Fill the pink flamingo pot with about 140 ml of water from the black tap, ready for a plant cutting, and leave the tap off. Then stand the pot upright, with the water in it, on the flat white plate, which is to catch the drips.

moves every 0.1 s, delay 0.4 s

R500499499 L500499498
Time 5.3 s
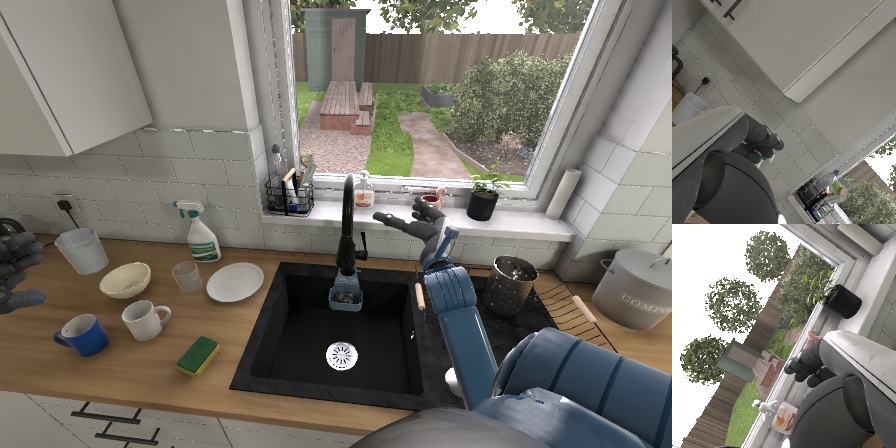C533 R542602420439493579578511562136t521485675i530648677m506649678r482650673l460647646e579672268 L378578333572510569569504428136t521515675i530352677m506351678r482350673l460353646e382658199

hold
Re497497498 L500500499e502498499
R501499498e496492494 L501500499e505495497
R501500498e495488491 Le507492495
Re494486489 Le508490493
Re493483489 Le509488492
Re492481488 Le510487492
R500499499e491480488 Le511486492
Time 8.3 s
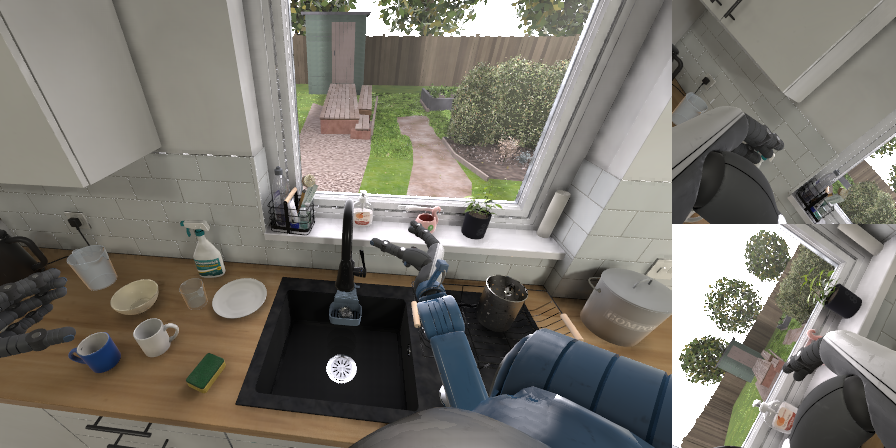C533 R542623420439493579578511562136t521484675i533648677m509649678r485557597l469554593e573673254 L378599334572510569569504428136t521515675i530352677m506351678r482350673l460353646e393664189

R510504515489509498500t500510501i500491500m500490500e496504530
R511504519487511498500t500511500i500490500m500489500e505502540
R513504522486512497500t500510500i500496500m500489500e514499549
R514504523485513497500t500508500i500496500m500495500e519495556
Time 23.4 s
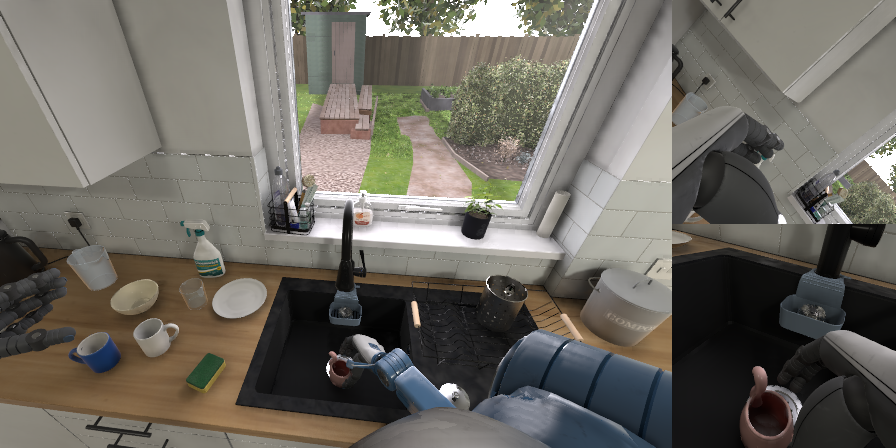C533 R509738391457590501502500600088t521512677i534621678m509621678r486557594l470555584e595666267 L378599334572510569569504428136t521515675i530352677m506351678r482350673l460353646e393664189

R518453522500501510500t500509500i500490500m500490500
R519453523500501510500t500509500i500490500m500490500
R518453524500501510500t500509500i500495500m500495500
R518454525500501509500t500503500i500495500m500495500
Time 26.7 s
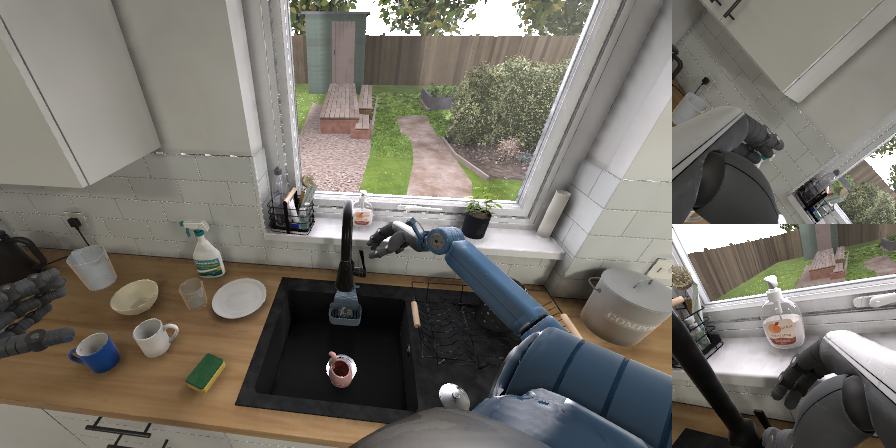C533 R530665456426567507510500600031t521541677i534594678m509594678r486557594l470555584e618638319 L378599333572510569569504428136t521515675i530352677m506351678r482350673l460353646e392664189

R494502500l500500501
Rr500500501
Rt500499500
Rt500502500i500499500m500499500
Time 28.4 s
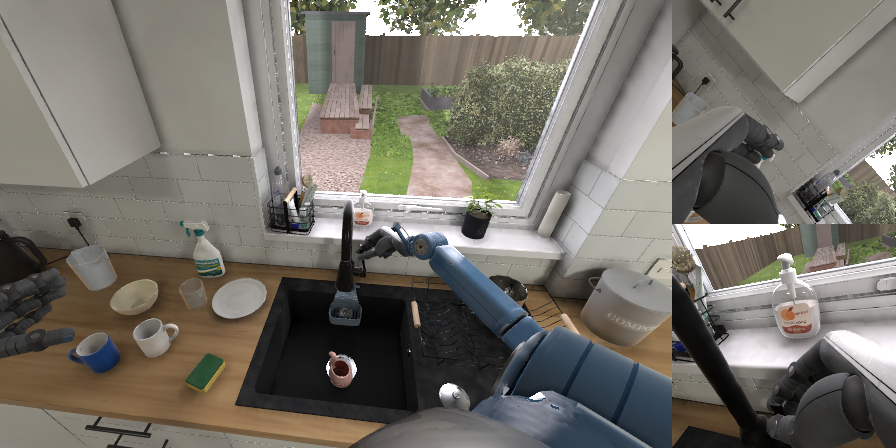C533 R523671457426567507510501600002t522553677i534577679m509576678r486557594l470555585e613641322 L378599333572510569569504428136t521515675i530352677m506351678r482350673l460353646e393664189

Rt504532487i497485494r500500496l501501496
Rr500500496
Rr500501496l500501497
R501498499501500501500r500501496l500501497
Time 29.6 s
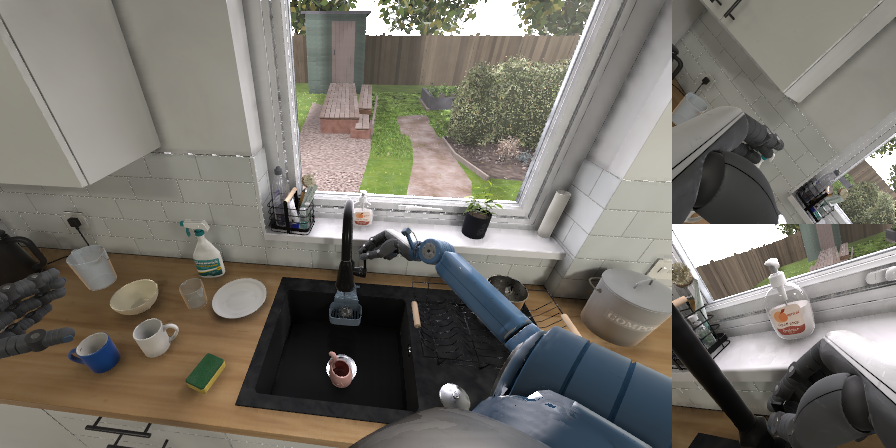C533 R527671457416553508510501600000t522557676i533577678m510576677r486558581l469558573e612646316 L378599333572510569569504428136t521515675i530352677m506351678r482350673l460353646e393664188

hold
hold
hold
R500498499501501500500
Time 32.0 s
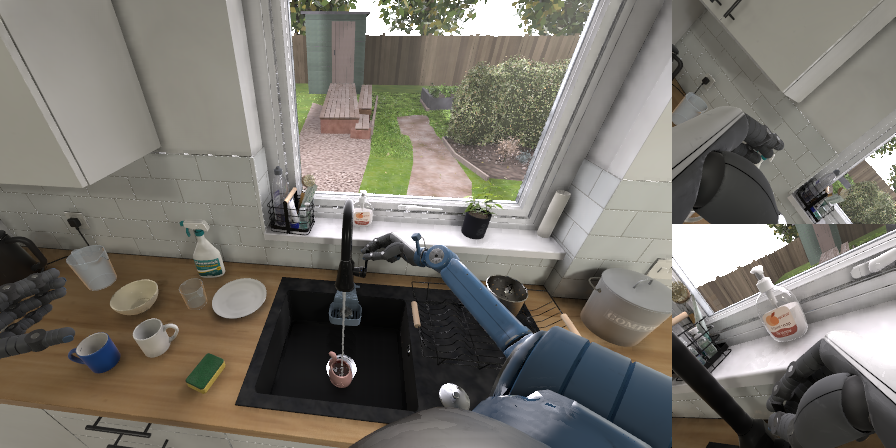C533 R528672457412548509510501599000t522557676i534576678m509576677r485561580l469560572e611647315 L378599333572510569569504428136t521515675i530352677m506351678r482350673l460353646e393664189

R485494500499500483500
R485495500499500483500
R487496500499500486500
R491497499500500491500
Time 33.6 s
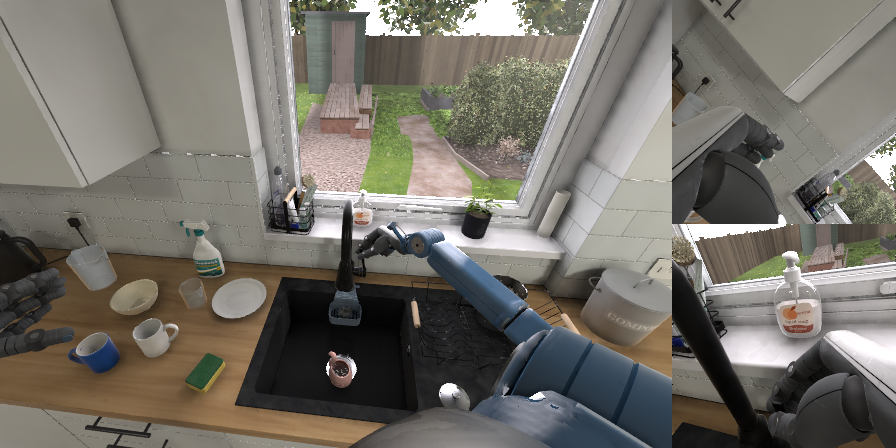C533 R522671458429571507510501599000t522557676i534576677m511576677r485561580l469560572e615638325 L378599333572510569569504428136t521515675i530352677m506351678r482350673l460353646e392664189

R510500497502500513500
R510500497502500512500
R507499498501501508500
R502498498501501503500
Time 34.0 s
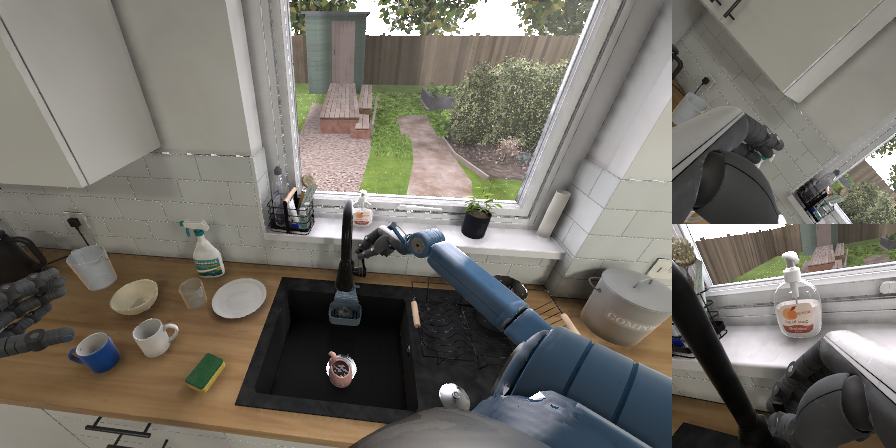C533 R523671457426567506510501600000t522557676i534576677m511576677r485561580l469560572e616639322 L378599333572510569569504428136t521515675i530352677m506351678r482350673l460353646e393664188

R495497499500500496500
R491496499499500491500
R490496499499500489500e501489515
R491496500500501490500t504530488m496483491e500491514
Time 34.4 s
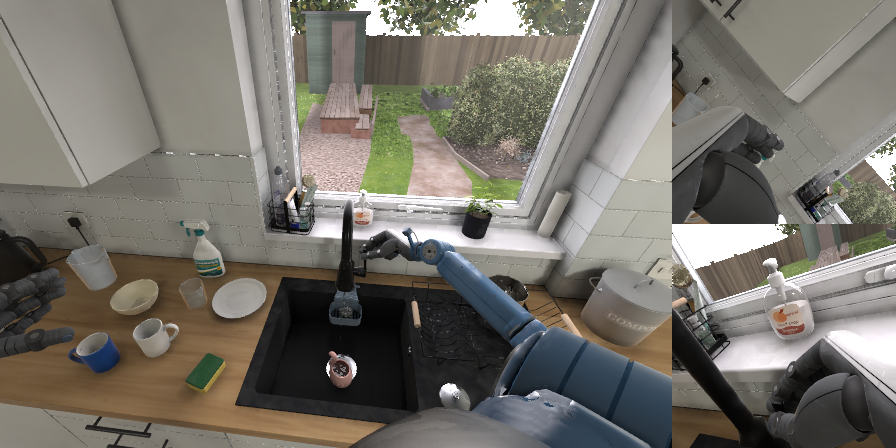C533 R526671457418557508510501600000t522557676i534576677m511576677r485561580l469560572e616641319 L378599333572510569569504428136t521515675i530352677m506351678r482350673l460353646e392664189

R491496499500500491500e497494513
R493497500500500493500e496496511
R497498499
R500499498500501501500
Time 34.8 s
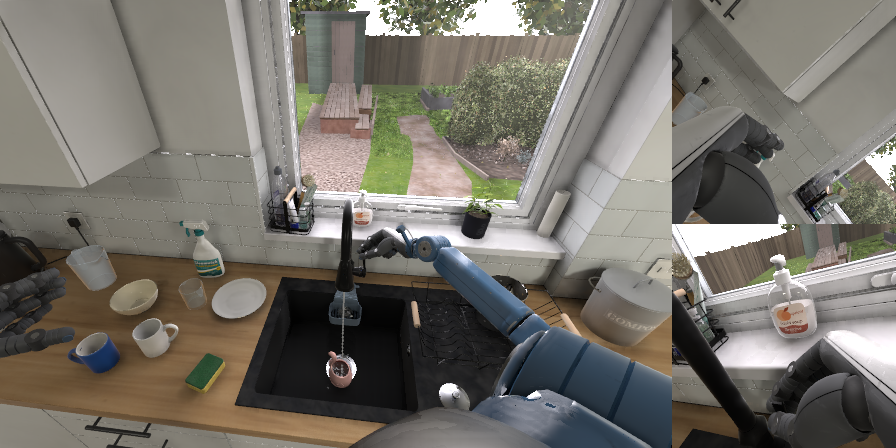C533 R524671457424564507510501600000t522557676i534576677m511576677r485561580l469560572e617638322 L378599333572510569569504428136t521515675i530352677m506351678r482350673l460353646e392664189

R501499498
hold
hold
hold
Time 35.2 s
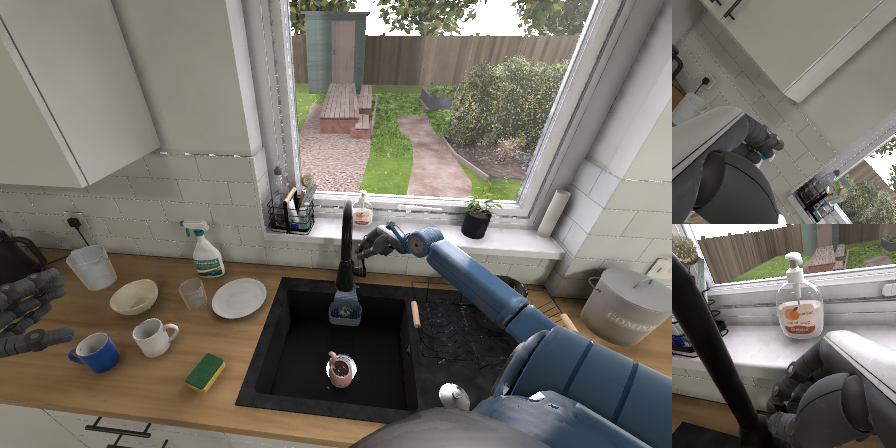C533 R522671458430571506510500600000t521557676i534575677m507576676r485561580l469560572e617636325 L378599333572510569569504428136t521515675i530352677m506351678r482350673l460353646e393664188

hold
R500498498
Rt502516494i498493497m501492496
Rt500499500i500499500m500499500
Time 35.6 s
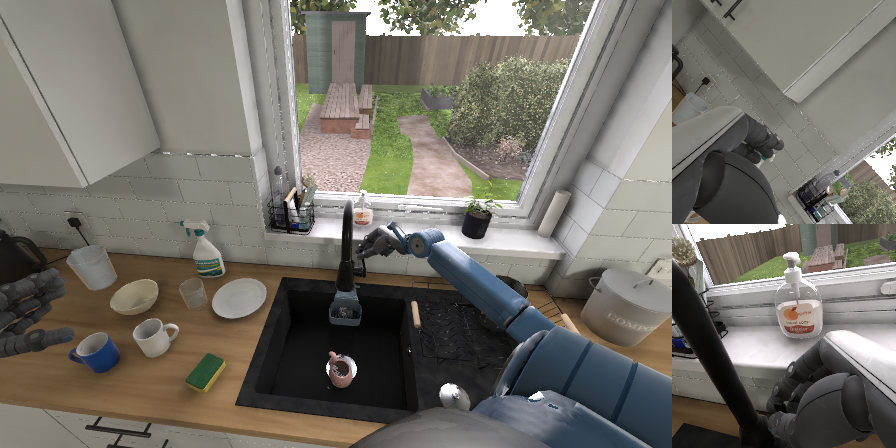C533 R522671458429570507510501599000t521557676i534575677m507576676r485561580l469560572e617636325 L378599333572510569569504428136t521515675i530352677m506351678r482350673l460353646e393664188

Ri500501500m499500500
Rm499500500
Rt500500499i500501500m500501500
R500499498t500499500
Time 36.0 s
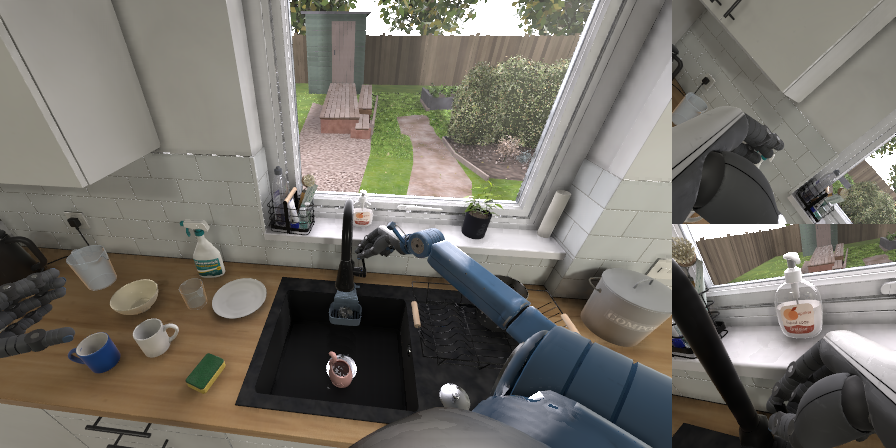C533 R522671458429570507510501599000t521557676i534575677m507576677r485561580l469560572e617636325 L378599333572510569569504428136t521515675i530352677m506351678r482350673l460353646e393664188

Rt500495500i500505500m500505500r500500501l500500501
Rt500490500i500510500m501511500r500500504l500500504
Rt500492500i499509500m502509500r500499506l501497507
Rr500497508l501498504
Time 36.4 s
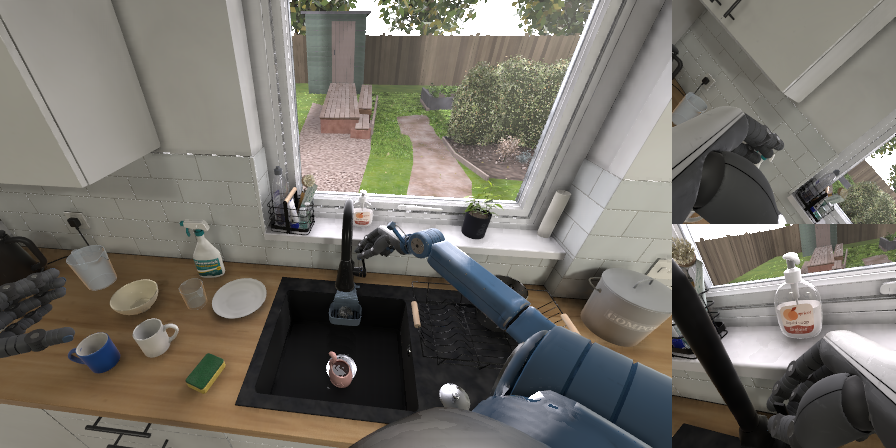C533 R522671458429570507510501599002t521555676i534577677m506578677r485561580l469560572e617636325 L378599333572510569569504428136t521515675i530352677m506351678r482350673l460353646e393664188

Rm501500501r500499504l501497506 L500499498
Rr500500503l501499505
R504494498t500496500i500504500m501504500r500500503l501498504
R511487497t500493501i500508501m501508500l501500502
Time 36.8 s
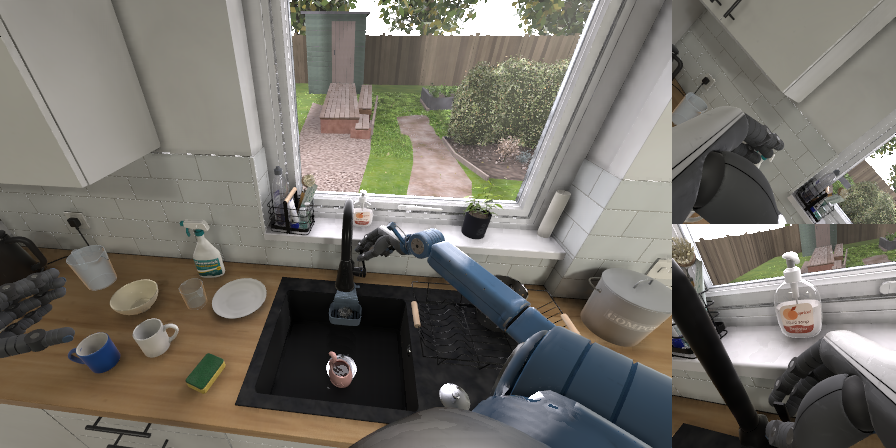C533 R522671458429570507510501599020t521546676i534587677m508588677r486560585l469558578e617636325 L378599333572510569569504428136t521515675i530352677m506351678r482350673l460353646e393664188

R517484490t500490501i500510501m500510500r500500502l501500502
R519487479500499500500t500489500i500511500m500511500r500499502
R513499465500498499500t500489500i500511500m500510500
R502513455t500489500i500511500m500511500r500499502
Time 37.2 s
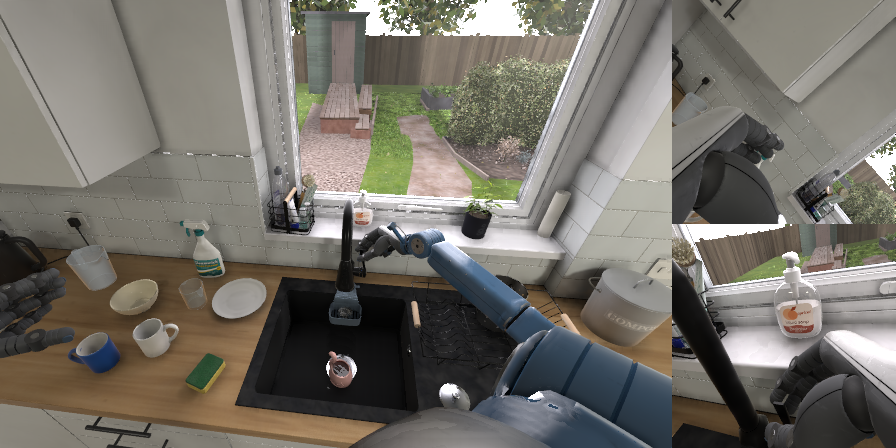C533 R523671458429570507510501599022t521545676i533588677m509588678r486559590l469556583e617636325 L378599333572510569569504428136t521515675i530352677m506351678r482350673l460353646e393664188

R493524450500498499500t500489500i500510500m500511500
R490527448t500489500i500510500m500511500r500499501
R490527449499498499500t500489500i500511500m500510500
R490529450499498498500t500488500i500511500m500510500
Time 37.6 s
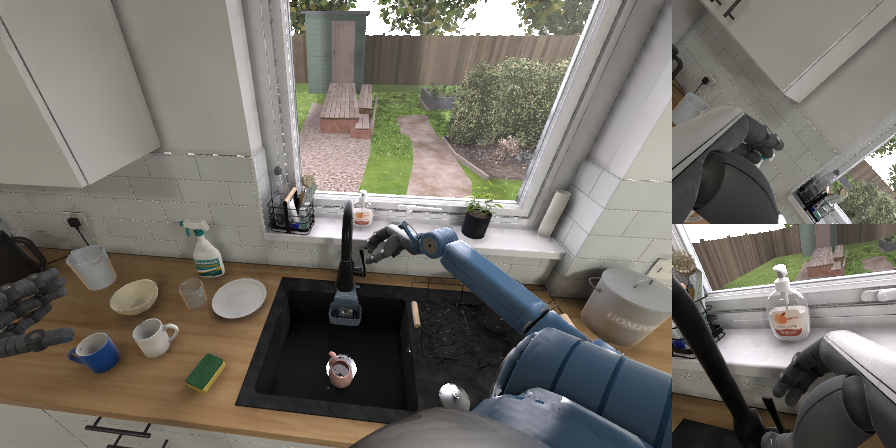C533 R529667448430571507509500600052t521530677i533604678m509604678r486558592l470555585e625635314 L378599333572510569569504428136t521515675i530352677m506351678r482350673l460353646e392664188

R489530452499498497500t500489500i500511500m500511500
R488533454499498496500t500492500
R486536458500497495500
R483538461500497494500
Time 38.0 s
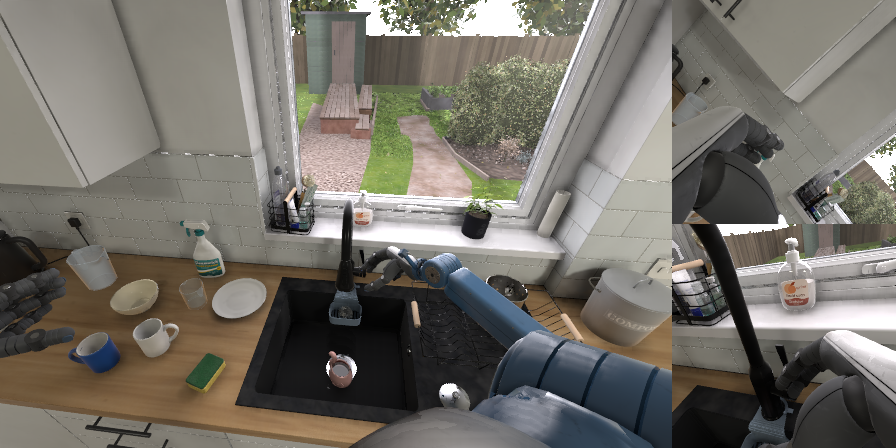C533 R526679428431572506508500600080t521516677i534618678m509617678r486557594l470555585e625642297 L378599333572510569569504428136t521515675i530352677m506351678r482350673l460353646e393664189

R482540465499498493500
R481542468499498492500
R481543470499498491500
R481543470499498491500
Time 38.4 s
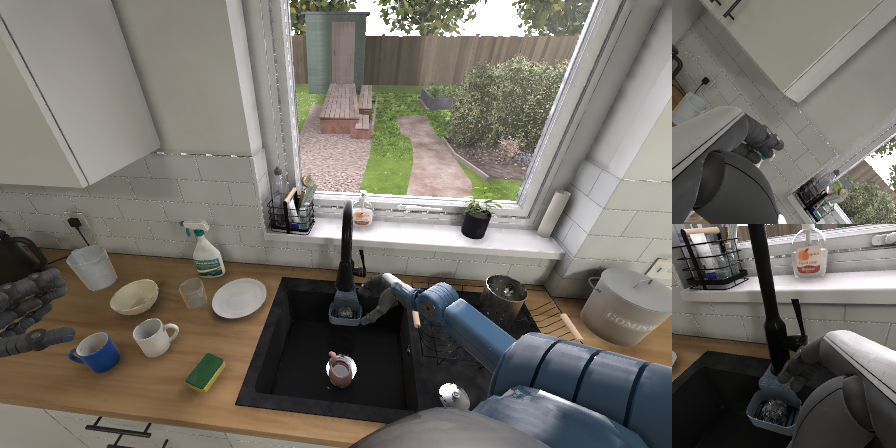C533 R522694410436577504505499600099t521506677i534626678m509627678r486557594l470555585e621649283 L378599333572510569569504428136t521515675i530352677m506351678r482350673l460353646e392664189

R484541475500498492500
R489540482500499494500
R494537490e486509496
R498531495e491506501
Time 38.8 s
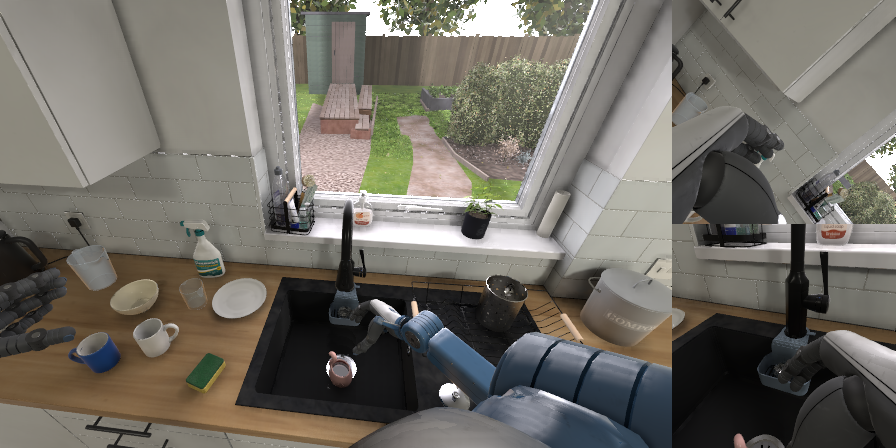C533 R516711398444583502503500600099t521506677i534626678m509627678r486557594l470555585e615655276 L378599334572510569569504428136t521515675i530352677m506351678r482350673l460353646e393664189

R500520499
R501508500
hold
R501498499
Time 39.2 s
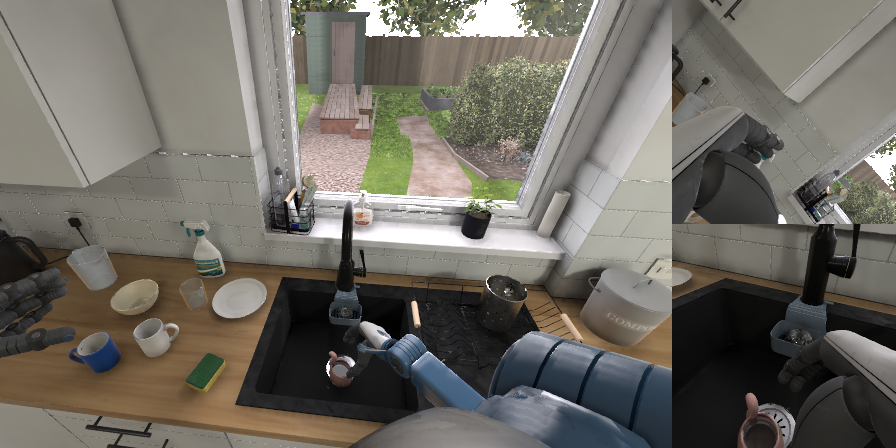C533 R511730391451587500502500600099t521506677i534626678m509627678r486557594l470555585e606661271 L378599334572510569569504428136t521515675i530352677m506351678r482350673l460353646e393664190

hold
hold
hold
R501499500
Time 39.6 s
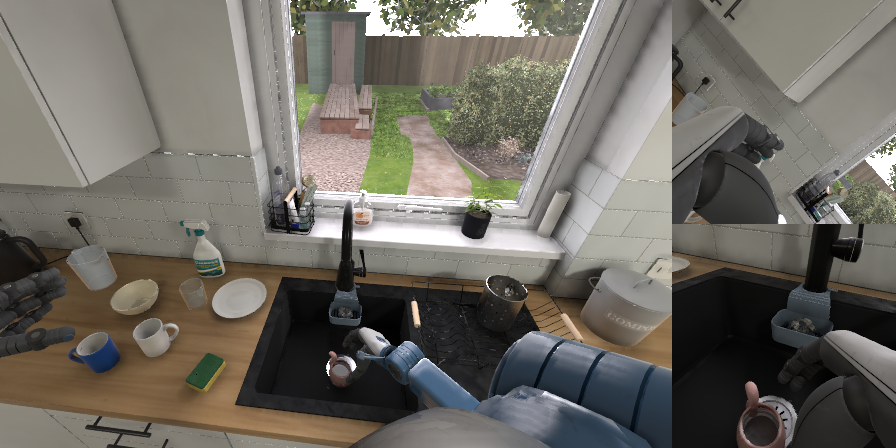C533 R511734391451587500502500600099t521506677i534626678m509627678r486557594l470555585e605661271 L378599334572510569569504428136t521515675i530352677m506351678r482350673l460353646e393664189

hold
hold
hold
R497507499
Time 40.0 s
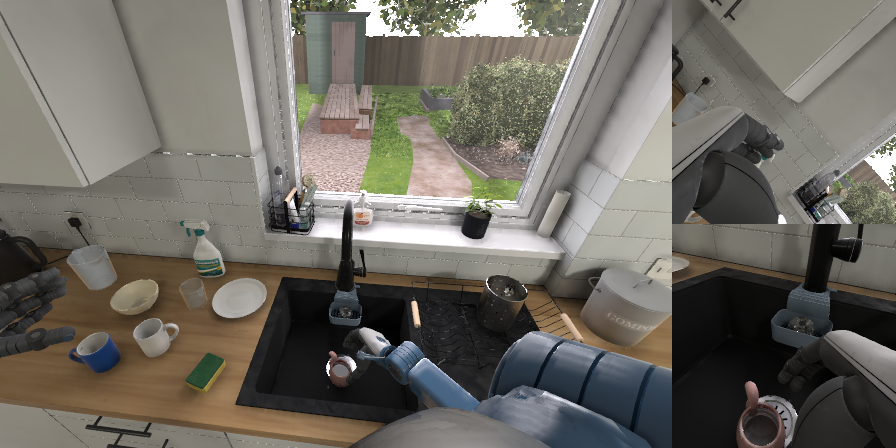C533 R511734391451587500502500600099t521506677i534626678m509627678r486557594l470555585e605661271 L378599334572510569569504428136t521515675i530352677m506351678r482350673l460353646e393664189

R494516499500499499500
R492525498
R490529498i500499500m500498500
R490529498t501503500i500496500m500496500
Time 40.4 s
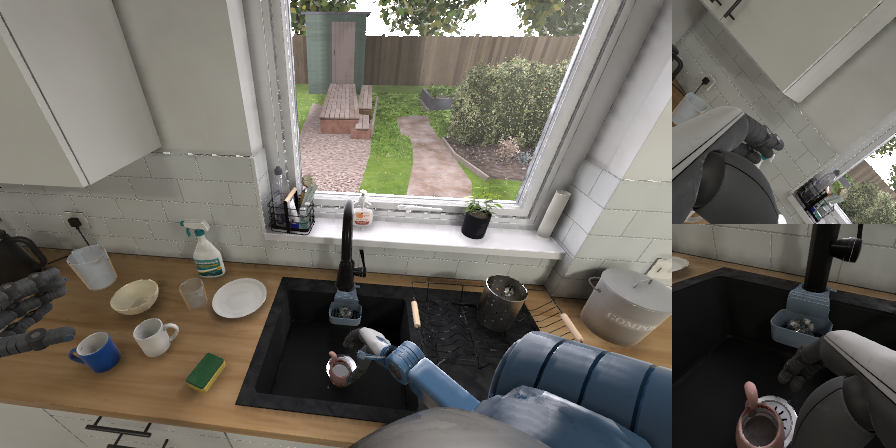C533 R511734391451587501502500600099t521506677i534626678m509627678r486557594l470555585e605661271 L378599334572510569569504428136t521515675i530352677m506351678r482350673l460353646e393664189

R492524498501500500500
R494518498t500503500
R496512498t500501500m500499500
R498506499t500505500i500497500m500496500r500500498l500500498
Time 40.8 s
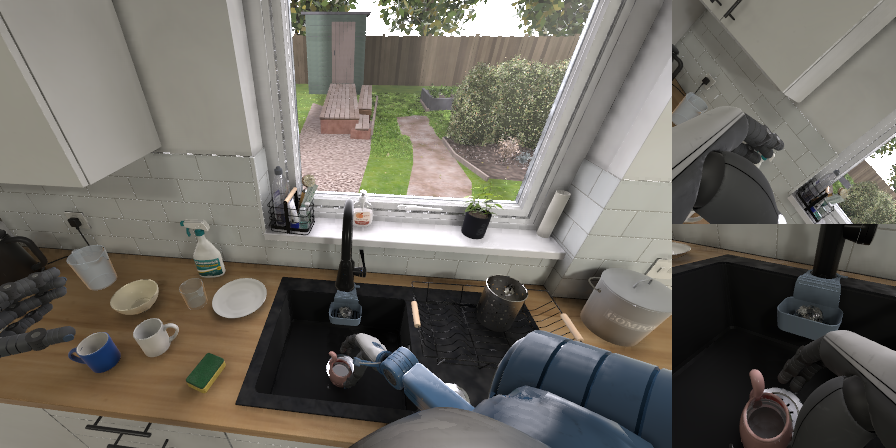C533 R508745391452588500501501600098t521506677i534626678m509626678r486557594l470555585e599665272 L378599334572510569569504428136t521515675i530352677m506351678r482350673l460353646e393664189

R500501499t500501500i500499500m500499500r500501500l501500500
Rt500503500i500498500m500498500l500500499
Rt500500499m500498500r500500501l500500501
Rt500503500i500496500m500495500
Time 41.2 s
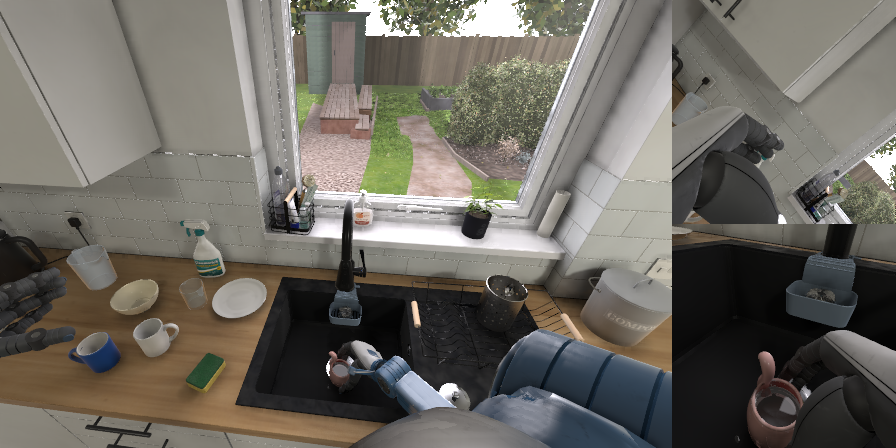C533 R506752390452588500500500600092t521509677i534623678m509623678r486557594l470555585e596666272 L378599333572510569569504428136t521515675i530352677m506351678r482350673l460353646e393664189

Rt500504500i500495500m500495500
Rt500505500m500495500
Rt500504500i500501500m500495500
Rt500504500i500501500m500495500
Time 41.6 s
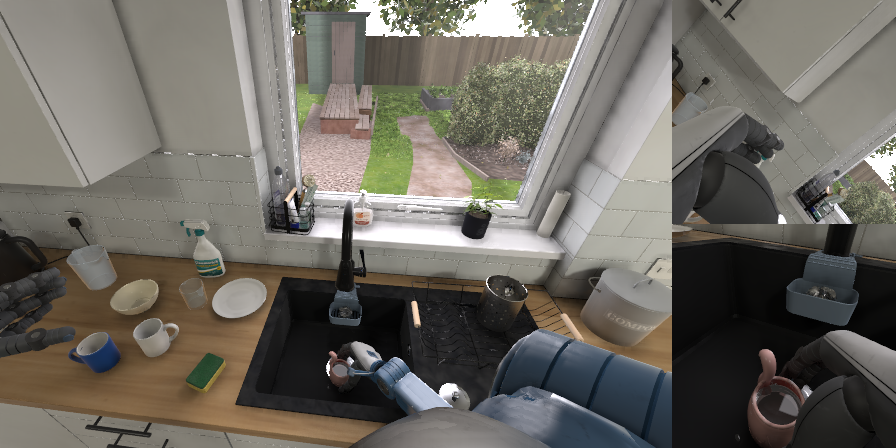C533 R506753390452588500501500600086t522512677i533620678m509620678r486557594l470555584e595666272 L378599333572510569569504428136t521515675i530352677m506351678r482350673l460353646e393664189

Rt500499500i500500499m500499500
Rt500505500i500496500m500498500r500500499l501500499
Rt500512499i500494500m500495499r500500496l501501496
Rt500516498i500493500m500493498
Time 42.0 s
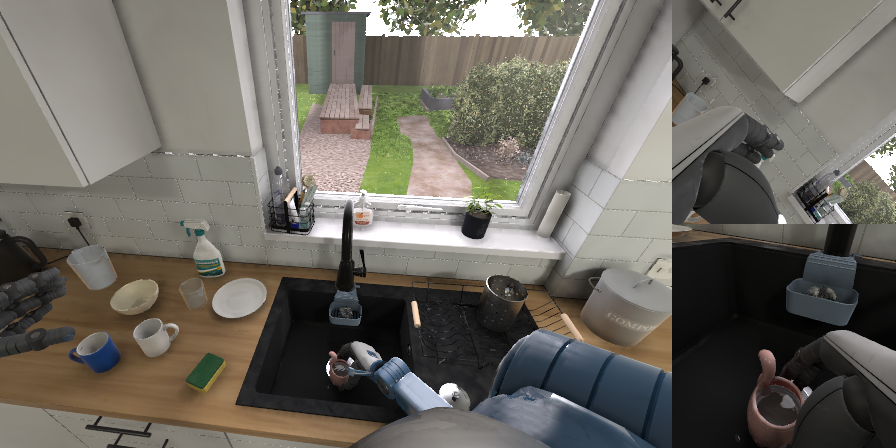C533 R506753390452588500501500600078t522517677i534618678m509614678r486557594l469555585e595666272 L378599333572510569569504428136t521515675i530352677m506351678r482350673l460353646e393664189

Rt501515499r500500496l501501496
Rt501516498i499491499m500491498r500500496l501501497
Rt502515499r500500496l501501497
Rr500501496l500501497
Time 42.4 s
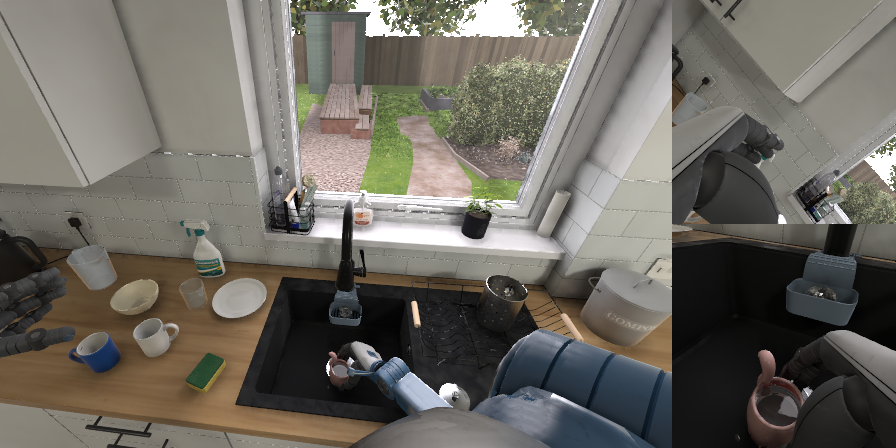C533 R506753390452588500501500600075t521518677i534616678m509613678r486557591l470556582e595666272 L378599334572510569569504428136t521515675i530352677m506351678r482350673l460353646e393664189

Rm500492499r500501496l500501497
R500497499
R499491499r500501496l500501497
R498483500500501500500
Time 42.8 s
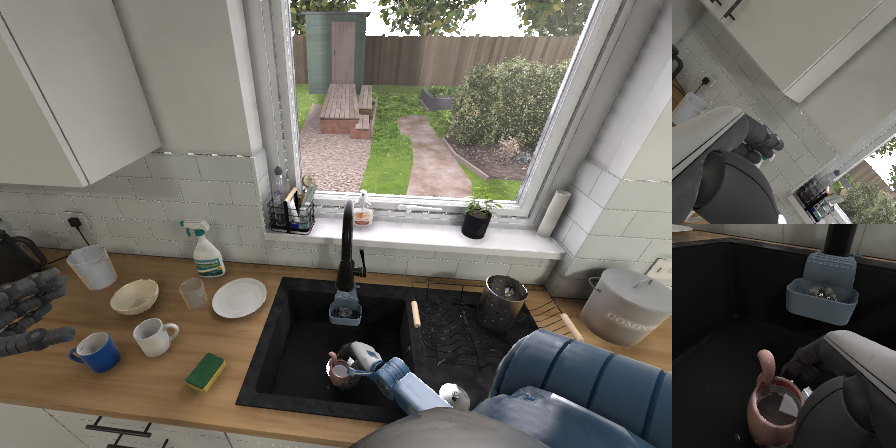C533 R506753390452588500501500600073t521519676i534615678m509612678r486557587l470557578e595666272 L378599334572510569569504428136t521515675i530352677m506351678r482350673l460353646e393664189

R497473500500502500500
R494465499500502500500t502516498r499502498l500501498
R489456499501503500500
R484451500500504500500
